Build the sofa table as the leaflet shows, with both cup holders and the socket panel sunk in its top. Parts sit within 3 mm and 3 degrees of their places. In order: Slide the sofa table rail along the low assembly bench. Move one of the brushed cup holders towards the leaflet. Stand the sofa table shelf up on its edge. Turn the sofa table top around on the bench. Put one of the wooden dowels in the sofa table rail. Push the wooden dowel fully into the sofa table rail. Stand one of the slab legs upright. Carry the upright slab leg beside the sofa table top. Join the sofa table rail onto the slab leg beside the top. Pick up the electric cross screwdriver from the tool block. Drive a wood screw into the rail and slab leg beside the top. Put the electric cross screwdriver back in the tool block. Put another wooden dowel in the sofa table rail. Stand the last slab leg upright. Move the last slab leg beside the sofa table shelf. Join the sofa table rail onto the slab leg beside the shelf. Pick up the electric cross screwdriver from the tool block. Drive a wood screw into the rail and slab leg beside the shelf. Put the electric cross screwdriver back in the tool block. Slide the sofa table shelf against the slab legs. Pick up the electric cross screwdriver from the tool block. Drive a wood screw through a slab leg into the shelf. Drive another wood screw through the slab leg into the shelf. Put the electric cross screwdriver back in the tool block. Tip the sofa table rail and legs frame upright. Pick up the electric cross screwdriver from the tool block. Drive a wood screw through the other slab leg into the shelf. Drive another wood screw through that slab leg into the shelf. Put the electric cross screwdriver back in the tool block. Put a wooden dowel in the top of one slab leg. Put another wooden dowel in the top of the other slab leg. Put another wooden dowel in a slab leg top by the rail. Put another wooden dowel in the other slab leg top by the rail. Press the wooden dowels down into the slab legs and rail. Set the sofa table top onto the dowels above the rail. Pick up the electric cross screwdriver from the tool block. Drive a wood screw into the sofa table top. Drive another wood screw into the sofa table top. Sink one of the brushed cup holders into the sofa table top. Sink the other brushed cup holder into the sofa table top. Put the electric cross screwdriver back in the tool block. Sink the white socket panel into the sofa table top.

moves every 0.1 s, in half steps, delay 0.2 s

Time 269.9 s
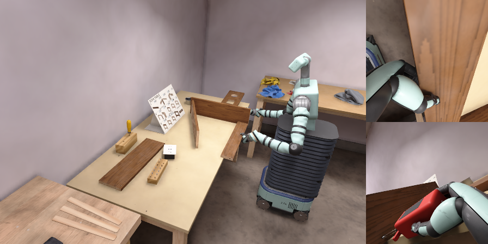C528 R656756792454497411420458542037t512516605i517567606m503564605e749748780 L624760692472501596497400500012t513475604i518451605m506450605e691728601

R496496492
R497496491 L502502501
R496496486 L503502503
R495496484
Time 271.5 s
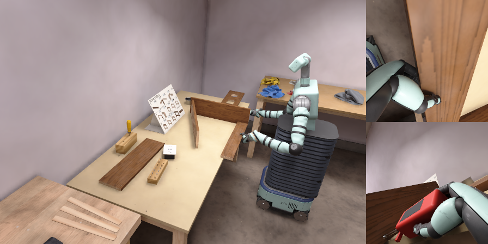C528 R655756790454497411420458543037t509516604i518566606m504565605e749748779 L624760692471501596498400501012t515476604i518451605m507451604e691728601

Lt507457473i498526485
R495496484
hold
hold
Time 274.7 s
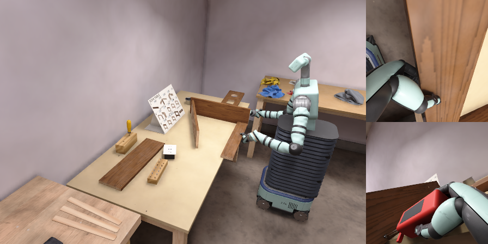C528 R655756788454497411420457543037t506516604i518565606m504566606e749748778 L624760692471501596497400501012t515476604i518451605m507451604e691728601

hold
hold
R492498480
hold
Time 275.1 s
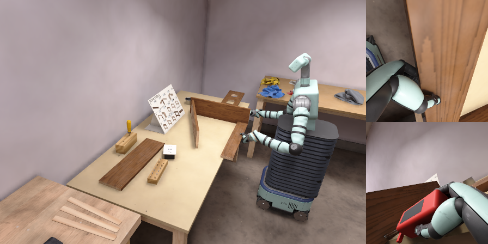C528 R654756788454497411420457543037t506516604i518565606m504566606e749748778 L624760692471501596497400501012t515476604i518451605m507451604e691728601

hold
R492498479
R490498478
R490498478
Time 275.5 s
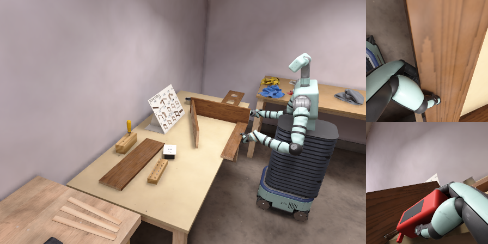C528 R654756788454497411420457543037t506516604i518565606m504566606e749748778 L624760692471501596497400501012t515476604i518451605m507451604e691728601

hold
hold
R490498478
hold
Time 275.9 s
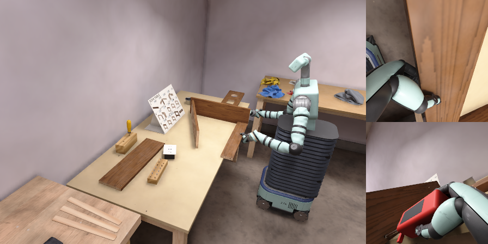C528 R654756787454497411420457543037t505516604i518565606m504566606e749748777 L624760692471502596497400501012t515476604i518451605m507451604e691728601

hold
hold
hold
hold
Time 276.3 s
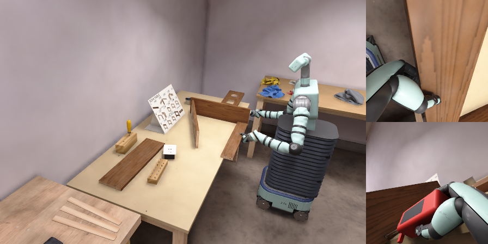C528 R654756787454497411420457543037t505516604i518565606m504566606e749748777 L624760692471502596497400501012t515476604i518451605m507451604e691728601

hold
R490498480
hold
hold
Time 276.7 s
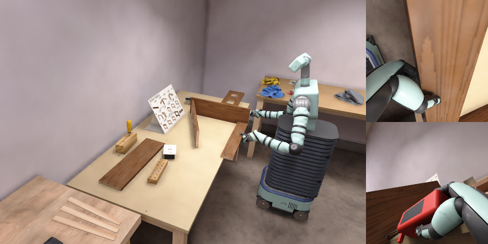C528 R654756787454497411420457542037t505516604i518565606m504566606e749748777 L624760692471502596497400501012t515476604i518451605m507451604e691728601

hold
hold
R492500480
hold
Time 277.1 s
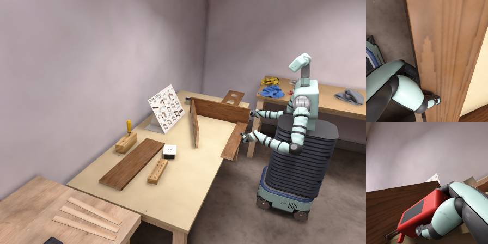C528 R654756787454497411420457542037t505516604i518565606m504566606e749748777 L624760692471502596497400501012t515476604i518451605m507451604e691728601

R490498480
hold
hold
hold
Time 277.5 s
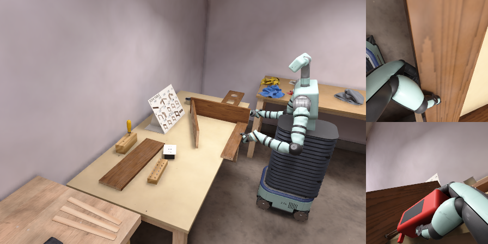C528 R654756787454497411420457542037t505516604i518565606m505566606e749748777 L624760692471502596497400501012t515476604i518451605m507451604e691728601

R490500478
hold
R490498478
hold
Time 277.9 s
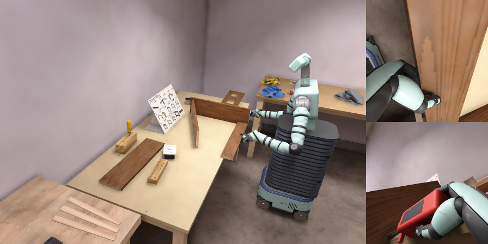C528 R654756786454497411420457542037t505516604i518565606m505566606e749748777 L624760692471502596497400501012t515476604i518451605m507451604e691728601

hold
hold
Rt510525494m499486497
hold
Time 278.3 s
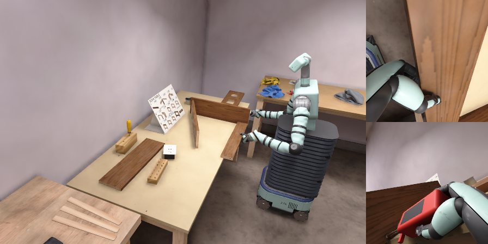C528 R654756786454498411420457542036t504516603i518565606m505566606e749748777 L624760692471502596497400501012t515476604i518452605m507451604e691728601

hold
R490500478
hold
hold
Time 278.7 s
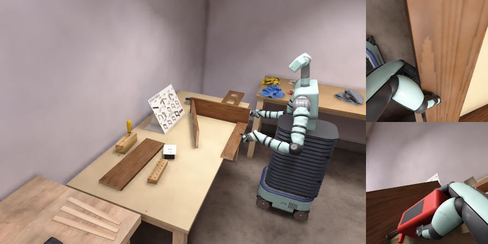C528 R654756786454498411420457542036t504516603i518564606m505566606e749748777 L624760692471502596497400501012t515476604i518452605m507451604e691728601

hold
R488498479
hold
hold
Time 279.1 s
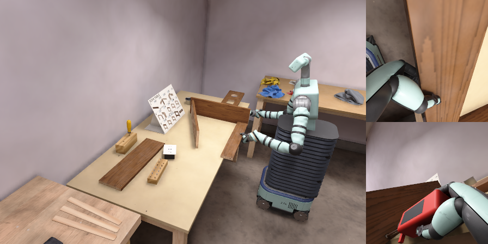C528 R654756786454497411420457542036t504516603i518564606m505566606e749748777 L624760692471502596497400501012t515476604i518452605m507451604e691728601

hold
hold
hold
hold
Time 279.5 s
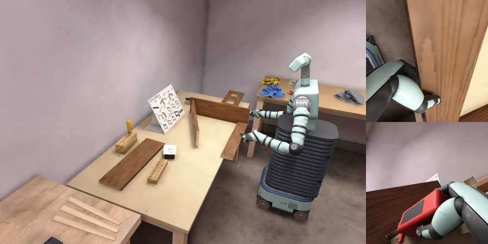C528 R654756786454498411420457542036t504516603i518564606m505566606e749748777 L624760692471502596497400501012t515476604i518452605m507451604e691728601

hold
R490500478
hold
hold
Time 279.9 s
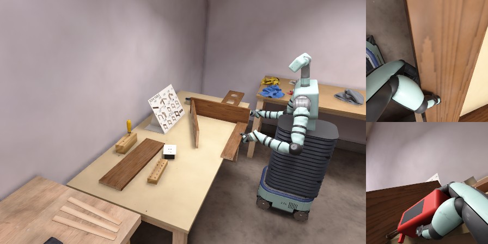C528 R654756786454498411420457542036t504516603i518564606m505566606e749748777 L624760692471501596497400501012t515476604i518452605m507451604e691728601

R488498479
hold
hold
hold
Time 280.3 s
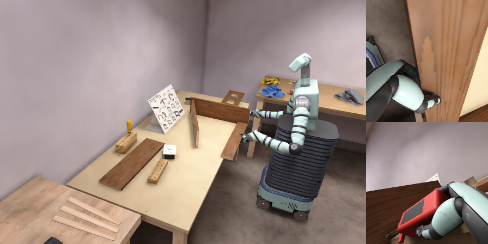C528 R654756786454498411420457542036t504516603i518564606m505566606e749748777 L624760692471501596497400501012t515476604i518452605m507451604e691728601

hold
hold
hold
R488500477
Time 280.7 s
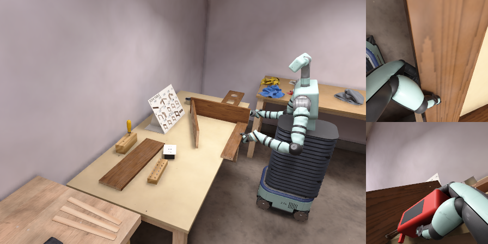C528 R654756786454498411420457542036t504516603i518564606m505566606e749748777 L624760692471502596497400501012t515476604i518452605m507451604e691728601

hold
hold
hold
hold
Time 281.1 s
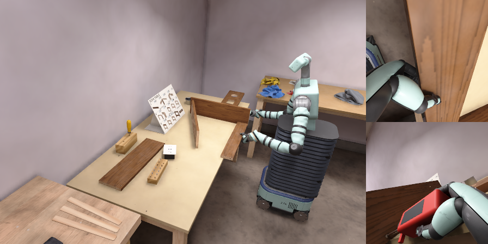C528 R654756786454498411420457542036t504516603i518564606m505566605e749748776 L624760692471502596497400501012t515476604i518452605m507451604e691728601

hold
hold
hold
hold
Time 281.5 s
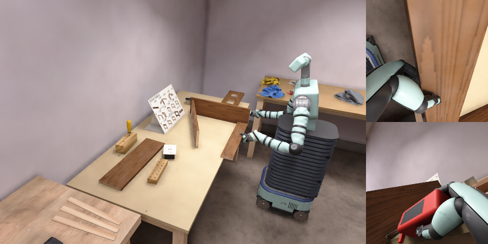C528 R654756786454498411420457542036t504516603i518564606m505566605e749748776 L624760692471502596497400501012t515476604i518452605m507451604e691728601

hold
hold
R488498477
hold
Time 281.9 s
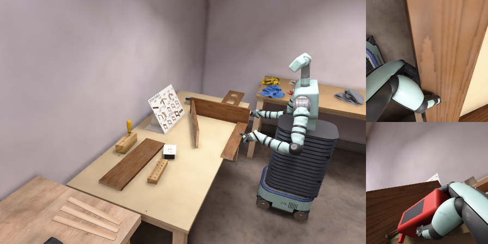C528 R654756786454498411420457542036t504516603i518564606m505566605e749748776 L624760692471502596497400501012t515476604i518452605m507451604e691728601

hold
hold
hold
hold
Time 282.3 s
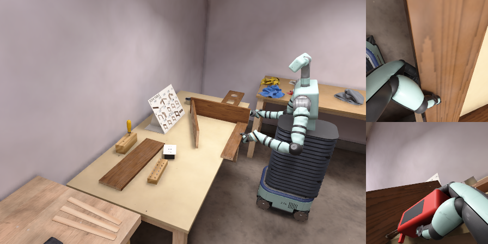C528 R654756786454498411420457542036t504516603i518564606m505566605e749748776 L624760692471502596497400501012t515476604i518452605m507451604e691728601

hold
hold
hold
hold
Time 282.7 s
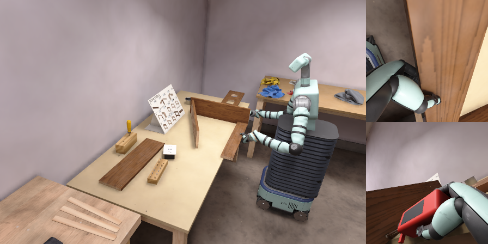C528 R654756785454498411420457542036t504516603i518564606m505566605e749748776 L624760692471502596497400501012t515476604i518452605m507451604e691728601

hold
hold
hold
hold
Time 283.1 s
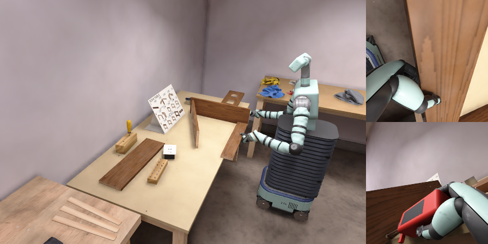C528 R654756785454498411420457542036t504516603i518564606m505566606e749748776 L624760691471502596497400501012t515476604i518452605m507451604e691728601

hold
hold
hold
hold
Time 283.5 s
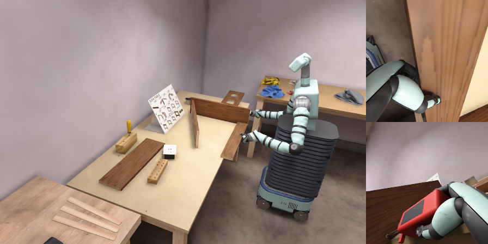C528 R654756785454498411420457542036t504516603i518564606m505566605e749748776 L624760691471502596497400501012t515476604i518452605m507451604e691728601

hold
R488500479
hold
hold
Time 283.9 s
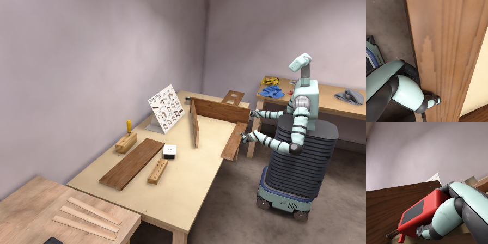C528 R654756785454498411420457542036t504516603i518564606m505566606e749748776 L624760691471501596497400501012t515476604i518452605m507451604e691728601

hold
R488498477
hold
hold
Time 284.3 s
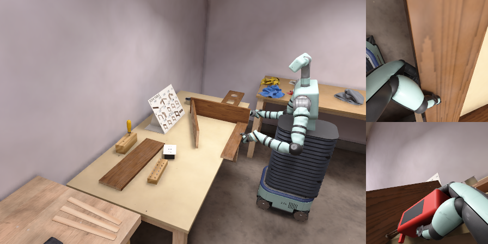C528 R653756785454498411420457542036t504516603i518564606m505566605e748748776 L624760691471501596498400501012t515476604i518452605m507451604e691728601

hold
hold
hold
hold
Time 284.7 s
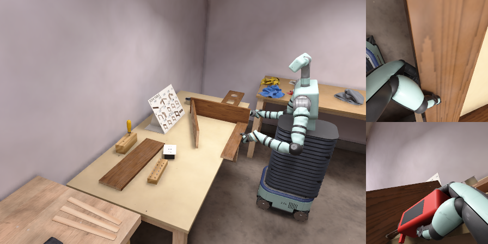C528 R653756785454498411420457542036t503516603i518564606m505566605e749748776 L624760691471502596498400501012t515476604i518452605m507451604e691728601

hold
hold
hold
L505504510
hold
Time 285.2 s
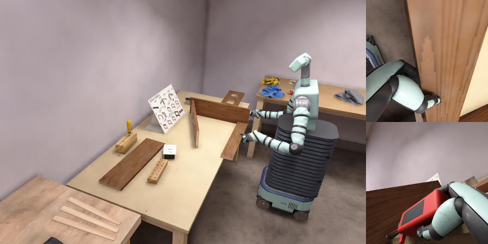C528 R654756785454498411420457542036t502516603i518563606m505566605e749748776 L624760691471502596498400501012t515476604i518452605m507451604e691728601

hold
hold
R488500479
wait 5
R489500482
R490500484 L504504508
R492500491
R497500497 L503504505
R501498504
R505498516 L503504503
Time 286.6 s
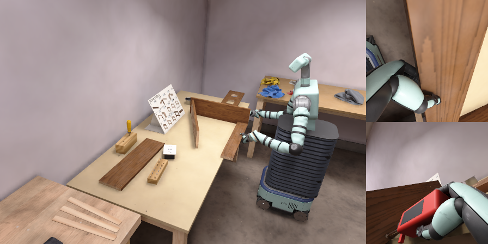C528 R653756785455498411420457542036t504516603i518564606m505566606e748748776 L624760691471501596497400501012t515476604i518452605m507451604e691728601

R512498527
R515496532t503526493m500488497
R514496530
R510496520t500525493i500494500
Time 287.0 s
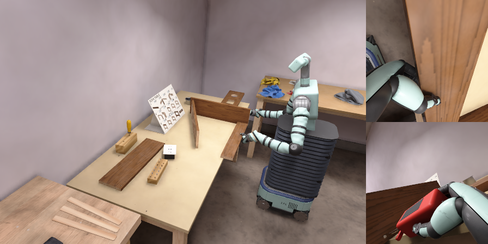C528 R655756789455497411420458542037t511516604i517565606m503565606e749748779 L624760691472501596497400500012t514476604i518452605m506451604e691728601

hold
R501498503t501525493
hold
hold
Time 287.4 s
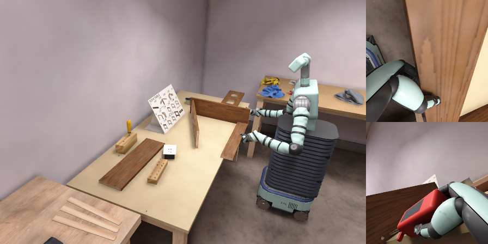C528 R657756793455497411420458542037t507516604i517565607m503566606e749747781 L624760691472501596497400501012t514476604i518452605m506451604e691728601

Rt501525493m501487497
hold
R501498503
hold
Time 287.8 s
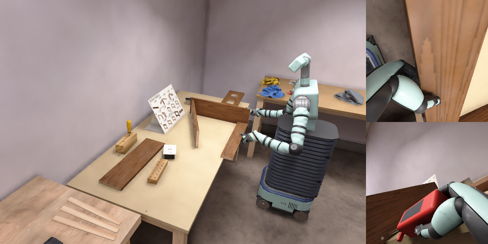C528 R657756793455497411420458542036t506516604i517565607m504566606e749747781 L624760691472501596497400500012t514476604i518452605m506451604e691728601

R499498502
hold
Rt502524493
hold
L503502503
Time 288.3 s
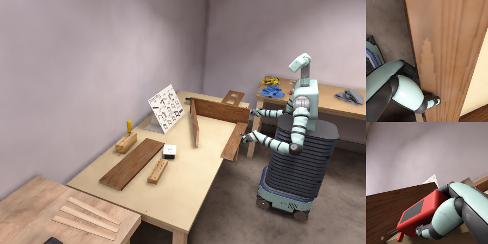C528 R657756793455497411420458542036t505516604i517564607m505566606e749747782 L624760691472501596497400500012t514476604i518452605m506451604e691728601

L503498503
Ri501496499
L503498503
hold
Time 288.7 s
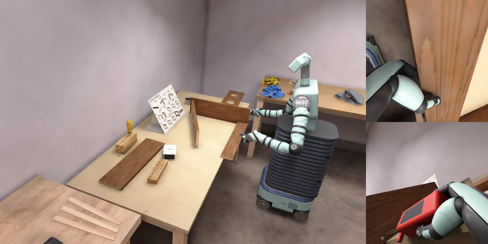C528 R657756793455497411420458542036t503516603i517564607m505566606e749747782 L624760691472501596497400501012t514476604i518452605m506451604e691728601

hold
L501498504
L498498508
L491498510
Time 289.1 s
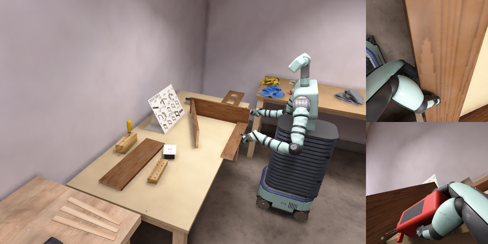C528 R657756793455497411420458542036t503516603i518564606m505566606e749747782 L624760691472502596497400501012t514476604i518452605m506451604e691727601

L486498510
L489498509
L492498506
hold
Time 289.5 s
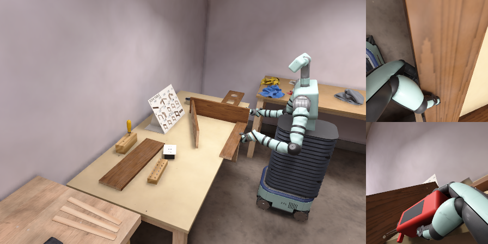C528 R657756793455497411420458542036t503516603i518564606m505566606e749747782 L622760692472502596497400501012t514476604i518451605m506451604e689728602

hold
hold
Lt503475491i499515494m498507497
Lt499500500i500501500m500501500
Lt500501500i500499500m501499500
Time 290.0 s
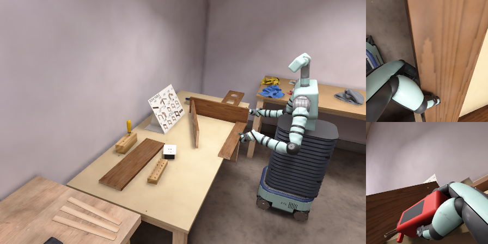C528 R657756793455497411420458542036t503516603i518564606m505566606e749747782 L621760693472502596497400501012t514476604i518451605m506451604e688728603

Lt500501500i500499500m501499500
Lt500501499i500498499m501498499
Lt500502500i500498500m500498500
Lt500506500i500490500m500491500
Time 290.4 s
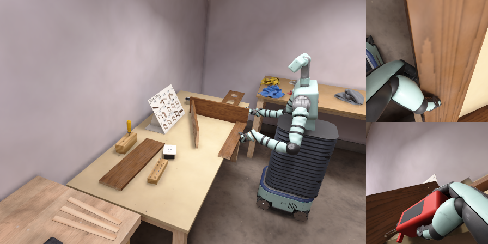C528 R657756793455497411420458542036t503516603i518564606m505566606e749747782 L621760693472502596497400501017t513479604i518449605m507449605e687728603

Lt500510500i500485500m498486501
Lt500511500i500484500m499485500
Lt500507500i500490500m498490500
Lm498495500
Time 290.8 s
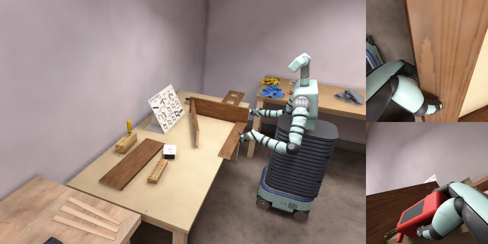C528 R657756793455497411420458542036t503516603i518564606m505566606e749747782 L621760693472502596497400501036t513486604i518438605m506438605e687728603

hold
hold
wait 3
R501498503t505524494i499497500m500486496 L509496497
R503496503 L519496494
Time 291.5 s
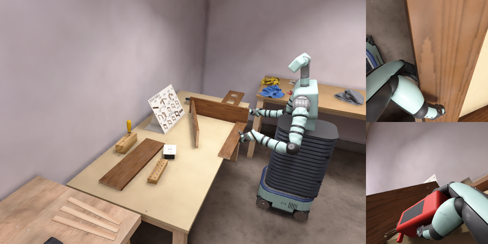C528 R657756793455497411420458542036t503516603i518564606m505566606e749747782 L621760693472502596497400501048t513491604i518431605m504430605e687728603

R507488504 L526492490
R511478506 L532486485
R515464505 L537476484e531490483
R520452502 L539470483e530486480
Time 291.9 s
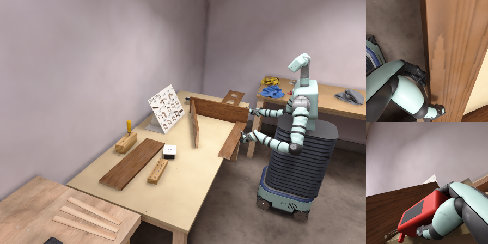C528 R657755794455497411420458542036t503516603i518564606m505566606e750747782 L625760691472502596497400501048t513491604i518431605m504430605e690727601

R523440499 L537464484
R524434497 L529460488
R520440496 L520462492
R518448495499500502500 L514468494
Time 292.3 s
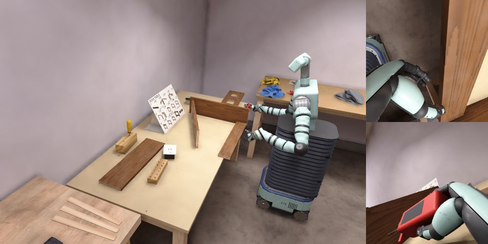C528 R661744795454497411420458542036t502517603i518564606m505566606e756747782 L633753688472502596497400501048t513491604i518431605m504430605e697723595

R514460496 L509476497
R509474499 L507484498
R504486499 L504490499
L503494499
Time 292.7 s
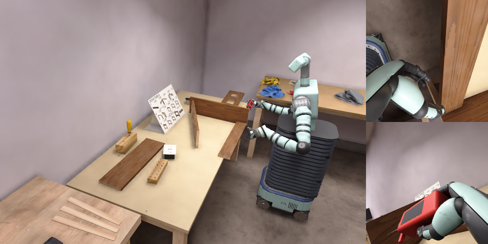C528 R665735794454498411420458542036t502517603i518564606m505566606e762747782 L635747687472502596497400501048t513491604i518431605m504430605e698719592

hold
hold
Rt507524494i500496499m499486496
hold
R503496499
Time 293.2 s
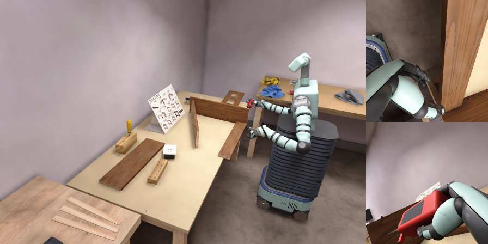C528 R665734794454497411420458542036t502517603i518564606m505566606e763747782 L635747686472502596497400501048t513491604i518431605m504430605e698719591

hold
hold
R503492499503500499500 L499494502499502504500
R502488501503502497500 L497492503498506508500
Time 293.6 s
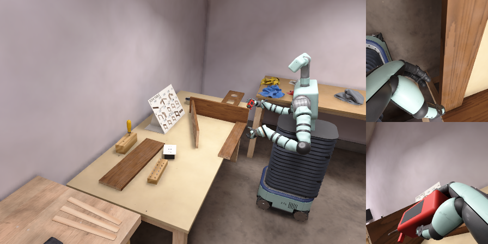C528 R665734794454497411420458542036t504516603i518564606m504566606e763747782 L635747686472502596497400501048t513491604i518431605m504430605e698719591

R500484500506502496500 L496488505494510511500
R500478500510504495500 L494486506493512515500
R500474500513504494500 L489482509491516520500
R500470500513504492500 L488478511488520525500
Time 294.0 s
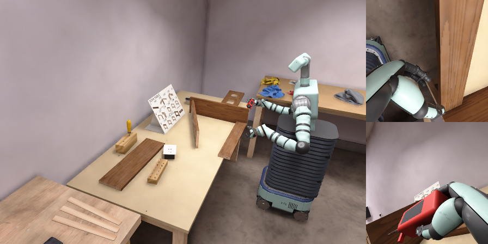C528 R665732794454501411419458542036t504516603i518564606m504566606e764746784 L635745687476503597502400503048t513491604i518431605m504430605e696718591

R498468499516506490500 L487476513488522525500
R498466499516506490500t504524494 L486474512488522525500
R498464499516506490500 L486474512487520527500e466494508
R498466499516506490500 L486474512487520527500e468496509
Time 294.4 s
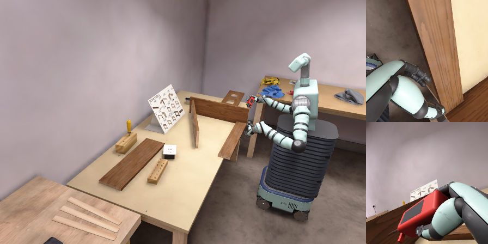C528 R664727794451514414418459540036t504516603i518564606m504566606e767744788 L632742690490508599520403510048t513491604i518431605m504430605e689716592

R498466499516506490500 L486472510487522527500
R498464499518506491500 L486472510487522527500
R498464499518506491500 L486474512487520527500
R498466499516506490500 L486474510487520527500
